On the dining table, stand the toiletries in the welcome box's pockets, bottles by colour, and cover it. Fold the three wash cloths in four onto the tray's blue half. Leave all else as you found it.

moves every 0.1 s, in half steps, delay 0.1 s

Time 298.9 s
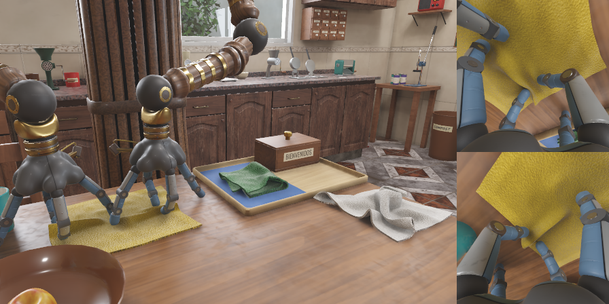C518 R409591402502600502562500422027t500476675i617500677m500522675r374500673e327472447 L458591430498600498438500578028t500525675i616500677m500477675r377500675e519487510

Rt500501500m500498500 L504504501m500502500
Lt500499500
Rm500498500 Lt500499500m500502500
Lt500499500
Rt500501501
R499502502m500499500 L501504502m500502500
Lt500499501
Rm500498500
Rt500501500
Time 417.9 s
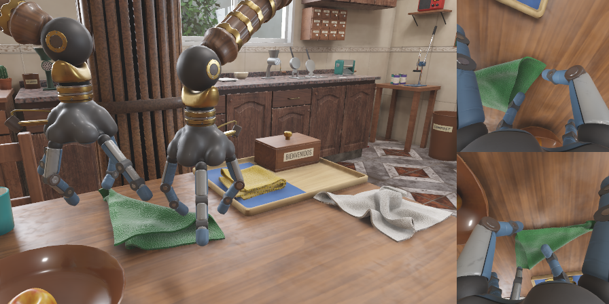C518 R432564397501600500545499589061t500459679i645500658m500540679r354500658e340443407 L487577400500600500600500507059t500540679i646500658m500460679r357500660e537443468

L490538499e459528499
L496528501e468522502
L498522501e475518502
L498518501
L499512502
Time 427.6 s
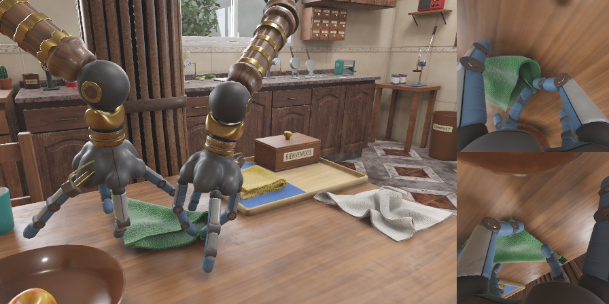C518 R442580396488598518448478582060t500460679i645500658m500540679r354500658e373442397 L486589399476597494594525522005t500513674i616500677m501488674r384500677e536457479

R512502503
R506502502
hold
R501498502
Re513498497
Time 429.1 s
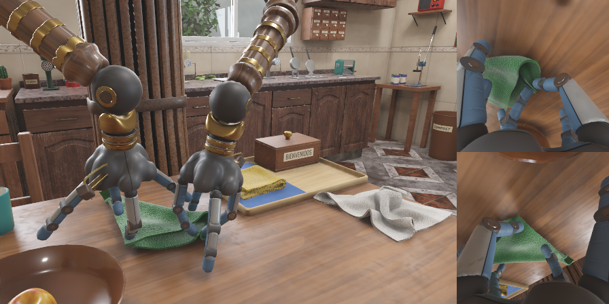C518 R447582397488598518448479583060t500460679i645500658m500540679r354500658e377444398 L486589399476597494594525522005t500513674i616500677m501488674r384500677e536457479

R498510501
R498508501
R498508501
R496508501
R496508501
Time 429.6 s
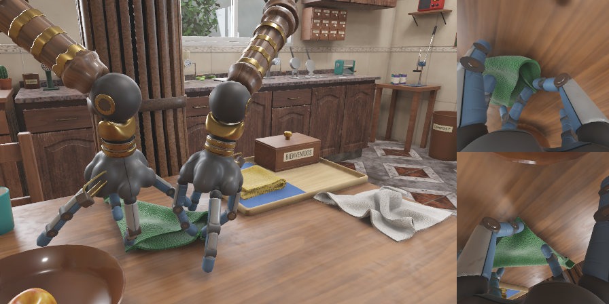C518 R446585397488598518448478583060t500460679i645500658m500540679r354500658e378446399 L486589399476597494594525522005t500513674i616500677m501488674r384500677e536457479

R494506498
R494504498
hold
R499500502
R499500502
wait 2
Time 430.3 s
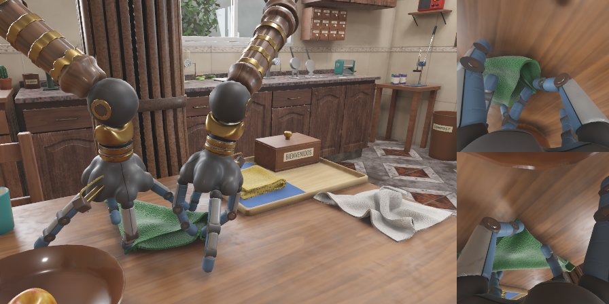C518 R445587396489598518448479583060t500461679i645500658m500540679r354500658e378447400 L486589399476597494594525522005t500513674i616500677m501488674r384500677e536457479

Rt500499501
R499502502
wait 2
R499502504t500498501
L503496505
Rt500497501 L507496506
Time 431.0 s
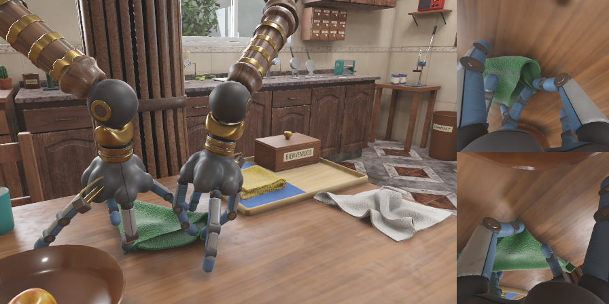C518 R445587396489598518448479583059t500461679i645500658m500540679r354500658e378447400 L486589399476597494594525522005t500513674i616500677m501488674r384500677e536457479

L511494505
L511494505
L511494505
L511496507
Rt500497501 L512494507
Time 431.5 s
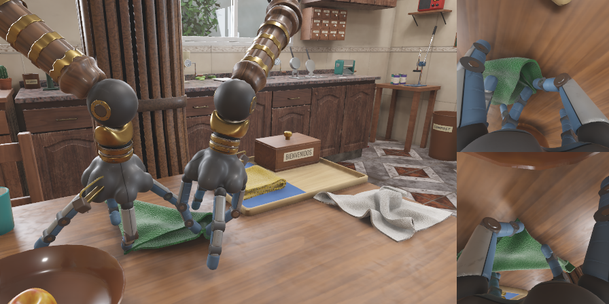C518 R445587396489598518448479583060t500461679i645500658m500540679r354500658e378447400 L488588400476597494594525522006t500513674i616500677m501487675r384500677e538457480

L512494507502500501500
R501500502t500498500 L512494507t500496498e503496497
L511496507e502496499
L511494505e502498501
L509494505e501500502
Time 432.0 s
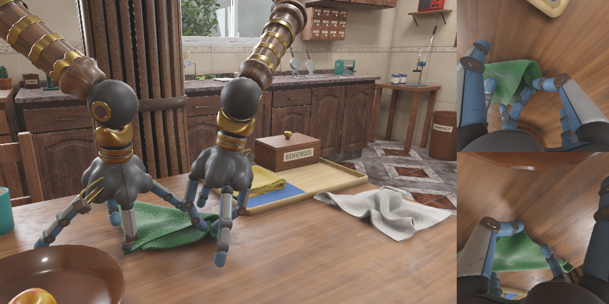C518 R445588396489598518448479583061t500460679i645500658m500540679r354500658e378447400 L491588401476597495594525522005t500513674i616500677m501488674r384500677e541456481

L511494505e501500502
L511494507e503500503
L511494505e503498503
L511494505e501500502
L511494505e501500502
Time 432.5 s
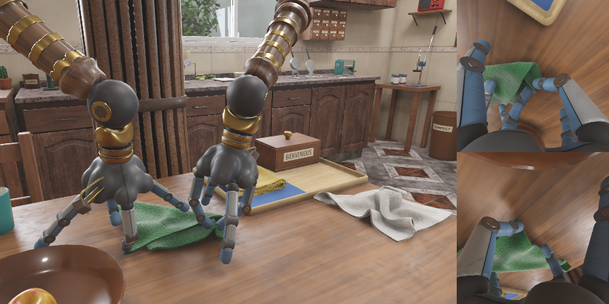C518 R445588396489598518448479583061t500460679i645500658m500540679r354500658e378447400 L494587401476597495594525522005t500513674i616500677m501488674r384500677e544455482

L511496507e501500502
L511496507e501500502
Rt500499501 L511494507e501500502
L509494506e501500502
L509494506499498502500e501500502
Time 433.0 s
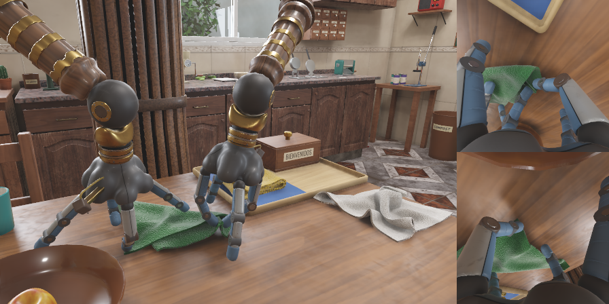C518 R445588396489598518448479583061t500460679i645500658m500540679r354500658e378447400 L497585402476597495594525522005t500513674i616500677m501488674r384500677e546455484

L511496507
L511496505500500500500t500496498
L511496505
R499500504 L511494505
L511494507
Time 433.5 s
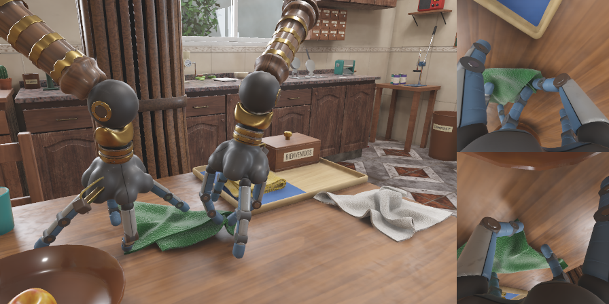C518 R445588396489598518448479583061t500460679i645500658m500540679r354500658e378447400 L500585403475597495594525523005t500513674i616500677m501488674r384500677e548454485

L511494507m499509495
L511494505
L509494505
L509494505t500495498
L511494507
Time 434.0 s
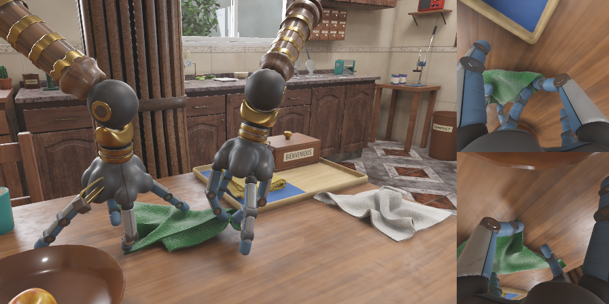C518 R445588396489598518448479583061t500460679i645500658m500540679r354500658e378447400 L503584404475597495594525522005t500513675i616500677m501488675r384500677e551453487

L511494507
L509496505
L507496504m499510494
L505496503
hold
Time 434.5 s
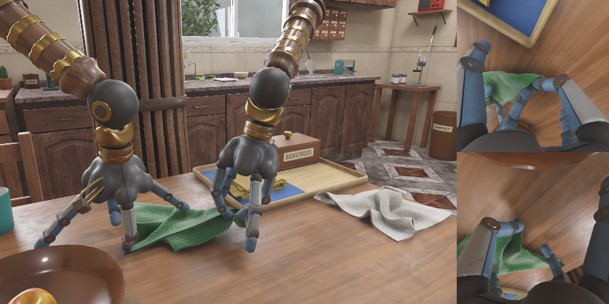C518 R445588396489598518448479583061t500460679i645500658m500540679r354500658e378447400 L505583405475597495594525523005t500512675i616500677m501487675r384500677e552453488

hold
Rt500499500
R499500502502500501500
R502500501506500502500
R502500499508502502500
R503500495508502500500t500499501
R504498493508500500500t500500501m500499500
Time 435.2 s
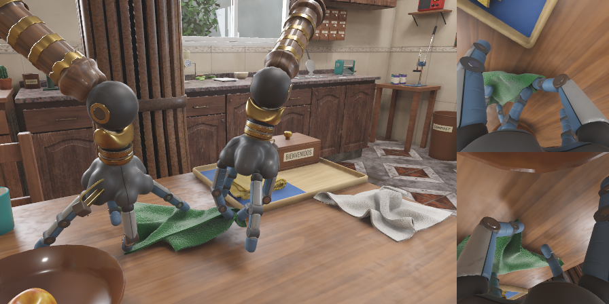C518 R445588396488597521449476582060t500461678i645500658m500540679r354500658e379448401 L505583405475597495594525523005t500512675i616500677m501487675r384500677e552453488

R505498489510500503500
R507498488510502503500t500498501
R509496488510504503500t500496502
R509498490508506502500m500499500
R511498490504510501500
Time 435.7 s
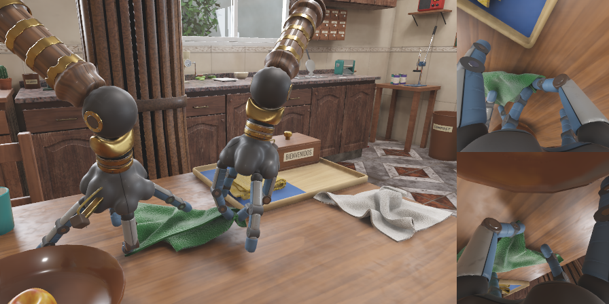C518 R447587393487595530450468581056t500464678i645500658m500539679r354500658e383450402 L505583405475597495594525523005t500512675i616500677m501487675r384500677e552453488

R509498488502512501500
R509500488502512499500t500495502
R509500490501514498500t500496502m500499500e516508502
R511500490500516500500e516504502
R511500490500516500500m500499500e515506504
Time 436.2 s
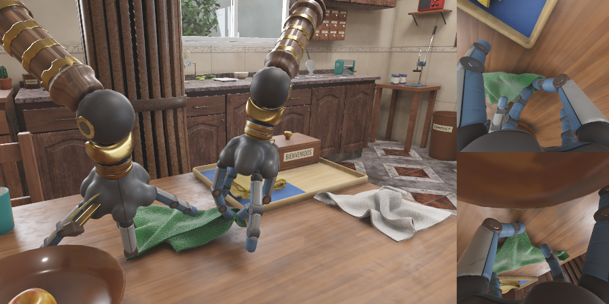C518 R449587390491594533459466585055t500464678i645500658m500539679r354500658e385452403 L505583405475597495594525522005t500512675i616500677m501487675r384500677e552453488

R511500490500518500500t500495502
R510500492500518500500m500499500
R509502496500518500500
R508502500498518501500t500494502
R506500500498518501500
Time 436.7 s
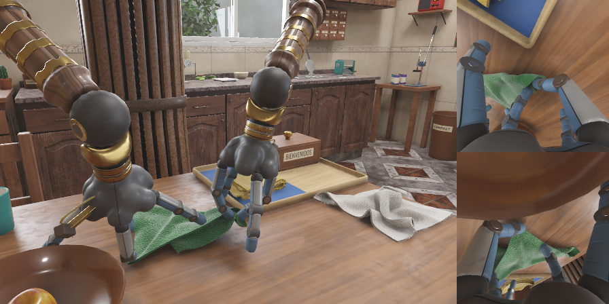C518 R452587387496594535474466590053t500465679i645500658m500537679r354500658e386453403 L505583405475597495594525523005t500512675i616500677m501487675r384500677e552453488

R506500502499518502500t500493502
R505502503498518501500
R505502503494516500500
R505502505493512502500t500493502
R503502505493510502500
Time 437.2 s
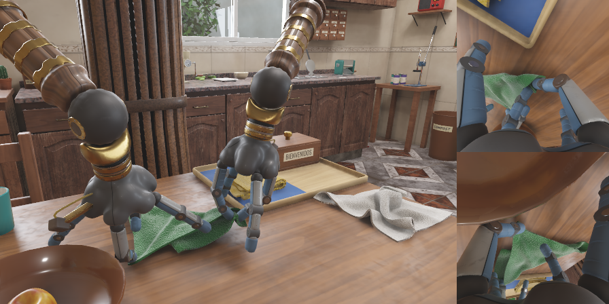C518 R454587387500595532489469594054t500464678i645500658m500537679r354500658e383453403 L505583405475597495594525523005t500512675i616500677m501487675r384500677e552453488

R503502505491510502500e505494495
R503504505491508504500
R501502502495504505500
R501502502497502503500
Rt500495503
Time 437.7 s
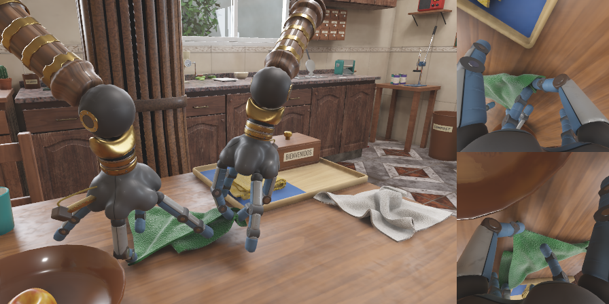C518 R455588388499597525498475597055t500463679i645500658m500537679r354500658e383450402 L505583405475597495594525523005t500512675i616500677m501487675r384500677e552453488

hold
hold
hold
R499502502500500500500
R499504504496500499500
R499504504490500497500t500495501
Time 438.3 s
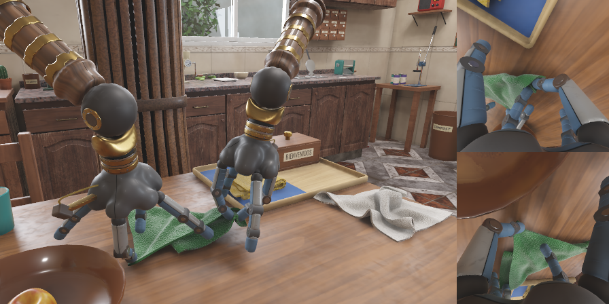C518 R455588388499597523498477597054t500463679i645500658m500537679r354500658e383450402 L505583405475597495594525523005t500512675i616500677m501487675r384500677e552453488

R498502506488500499500
R498502506486500498500
R498504506484500500500
R499502504484500500500
R501502504485500500500
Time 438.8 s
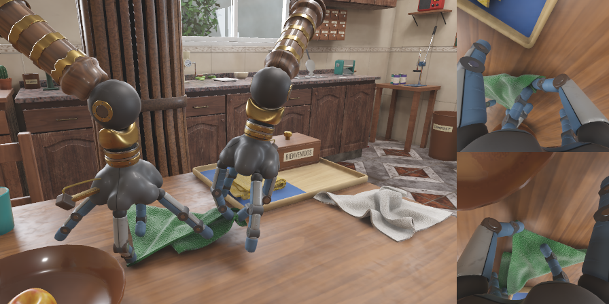C518 R455589388500600509498491600057t500461679i645500658m500537679r354500658e380448400 L505583405475597495594525523005t500512675i616500677m501487675r384500677e552453488

R501502504488500499500t500498501
R500502506492500500500t500499500
R499502504494500500500t500501500
hold
Rt500502500
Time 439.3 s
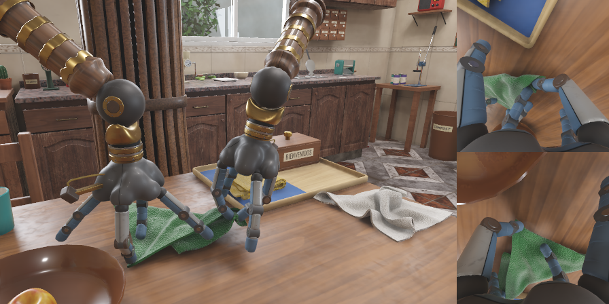C518 R455589388500600500498500600057t500460680i645500658m500537679r354500658e379447400 L505583405475597495594525523005t500512675i616500677m501487675r384500677e552453488

R499502502
Rt500502499
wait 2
Rt500502500m500498500
R500502500t500503499m500497499
R501502498500502500500t500506498i495500504m500492497r503500503
R501500498t500507497i492500506m500489496r507500506
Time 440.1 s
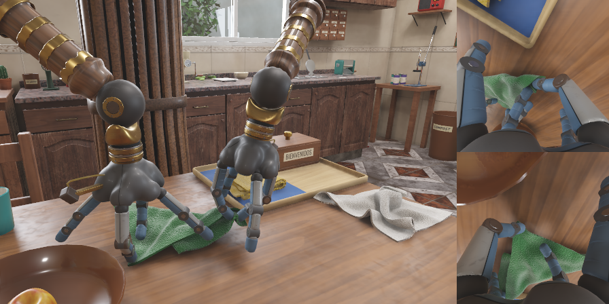C518 R455590388500600501498499600051t500465678i645500658m500535678r354500658e380447400 L505583405475597495594525523005t500512675i616500677m501487675r384500677e552453488

R501500496498502499500i492500506r507500506
R501502496498504499500i492500506r508500506
R501502498t500502500i492500506r508500506
R501500498500502500500i492500505m500498500r508500506
R501500496500502500500i492500505r508500505
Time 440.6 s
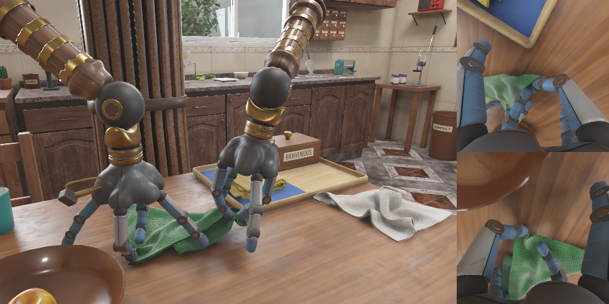C518 R455590386500600500501500600033t500473676i632500668m500525675r366500668e380448400 L505583405475597495594525523005t500512675i616500677m501487675r384500677e552453488

R501500496500502500500t500501500i492500505m500498500r508500505
R499502496500502500500i493500504m500498500
R499502496500504500500i492500504m500498500r507500504
Rt500500501i492500504
R499502498t500500501
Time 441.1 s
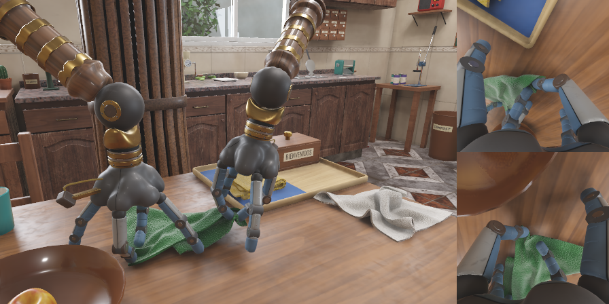C518 R455591385500600501503499600029t500475675i622500673m500523675r376500673e380448401 L505583405475597495594525523005t500512675i616500677m501487675r384500677e552453488

Ri495500503m500499500r504500502
Rt500500501m500498500
hold
Rr502500501
R499504502t500500501m500498500
hold
R499502504r501500500
Rt500500501m500499500
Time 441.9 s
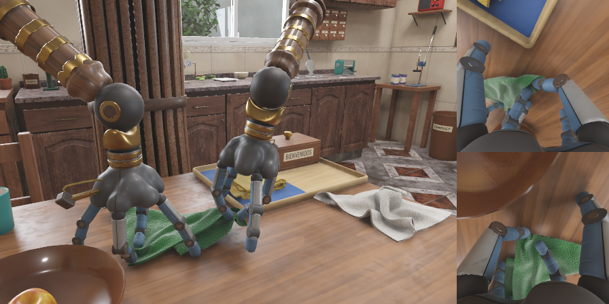C518 R455591385500600500504500600023t500478676i616500677m500520674r382500676e381448401 L505583405475597495594525523005t500512675i616500677m501487675r384500677e552453488

Rt500501500m500499500r501500500
Rr502500501
Rm500499500
hold
Rt500502500m500497499
Rt500504498m500493497r500500499
Rt500505498m500492497
hold
R499502504
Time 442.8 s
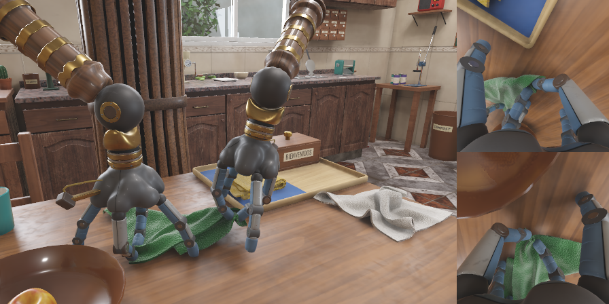C518 R455591385500600501504499600010t500483673i616500677m500513672r384500677e381449401 L505583405475597495594525523005t500512675i616500677m501487675r384500677e552453488

Rt500502500m500497499r500500501
hold
R499502502
Rt500502500m500497499
hold
Rt500502500
Rm500496499
Rt500502500
hold
Rt500503499m500495498
hold
Rt500503499
R499502504
hold
Rt500504498m500494497
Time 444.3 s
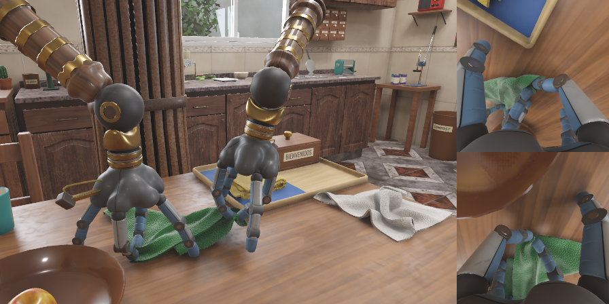C518 R455591385500600500504500600004t500487674i616500677m500510673r384500677e381449401 L505583405475597495594525523005t500512675i616500677m501487675r384500677e552453488

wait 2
R499500504 L499494502500498500500
R497494503 L497490503501496498500
R495488503500498500500 L495486503501494498500
R495480503500496500500 L493482504501492498500
R495472505500496500500 L493476504501492498500e508484492
R493468504500496500500 L488472505501490496500
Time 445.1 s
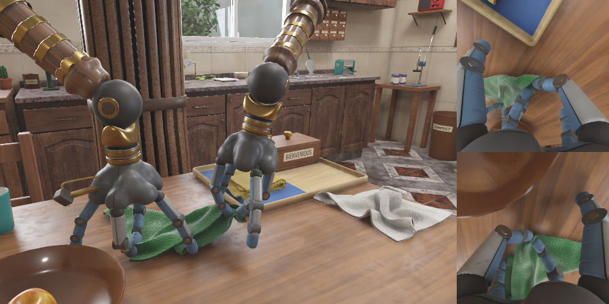C518 R455588385500600501502499600004t500487674i616500677m500510673r384500677e378446399 L504580405477597494593524528005t500512675i616500677m501487675r384500677e555450488

R489464501500494500500 L487468503499490496500
R489464503500494500500 L484468504501490498500
R489462501500496500500 L486466505501490498500
R489462501500494500500 L486464505501488496500
R487458501500490500500e490468485 L484464504503486497500t500495497
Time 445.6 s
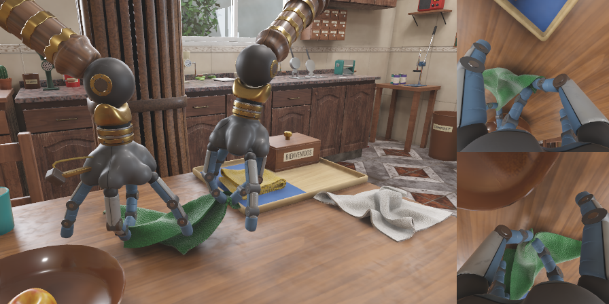C518 R452579385500600500498500600004t500487674i616500677m500510673r384500677e373441396 L501572405481598492591521536005t500512675i616500677m502488675r384500677e558446487

R483456502500486500500 L480462505502482499500
R479454501500484500500 L478460504500480500500e506482493
R475452500501482502500 L478458506501482498500
R474450497501482502500 L476454506501482498500
R474448497500482500500 L476454506502480499500
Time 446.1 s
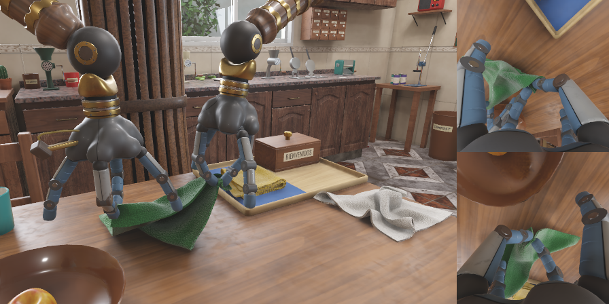C518 R446566384500600500482500598004t500487674i616500677m499510673r384500677e365427392 L495560406485598490583518552005t500512675i616500677m503488675r384500677e561440486

R474448497500482500500 L476454506502480499500
R472448497502484501500 L474454505502482499500
R474446497502484501500 L475454508502482499500e501486490
R476446496500484500500 L478454504501482498500e499484487
R480450499500482500500 L481454503500482500500e501486490
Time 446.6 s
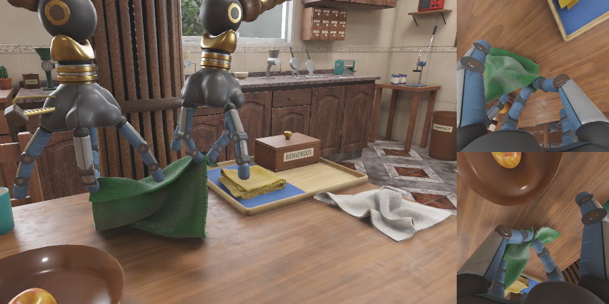C518 R439553383500600500468500595004t500487674i616500677m499510673r384500677e357417390 L489549407488599490573516566005t500512675i616500677m504488675r384500677e562437485

R482452499500482500500 L482456506502482501500
R484454498499482502500e496456493 L486458505502482499500
R488454499501482502500e498456493 L489460503501482498500
R489456501502482501500e497460495 L489460503500482500500
R488456499500482500500e492464498 L489460503502484501500
